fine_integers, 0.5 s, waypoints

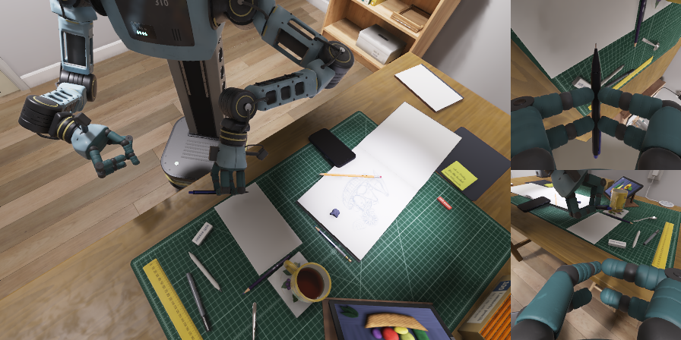R 488 35 134, 18 91 -37, 98 -17 8, 0, tips 1 0 132, 19 13 106, -19 12 106, -19 -12 106. L 530 270 103, 68 -3 -73, 66 45 60, 3, tips 19 9 109, 19 -10 108, -19 -9 108, -19 10 108. Camera 763 363 675, -49 -5 -87, -15 99 3
48801,3469,13364,-16055,-14368,-11749,0,141,-12,13210,1857,1308,10578,-1857,1224,10560,-1857,-1223,10560,53030,26992,10314,12950,20707,4709,269,1857,935,10855,1857,-953,10841,-1857,-914,10844,-1857,954,10840

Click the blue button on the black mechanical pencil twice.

53303,10530,15255,-15011,-15841,-9406,0,111,-70,13185,1857,1273,10577,-1857,1250,10641,-1857,-1250,10641,55052,24059,11595,16308,17141,5116,0,1857,772,10744,1857,-631,10632,-1857,-605,10626,-1857,637,10619
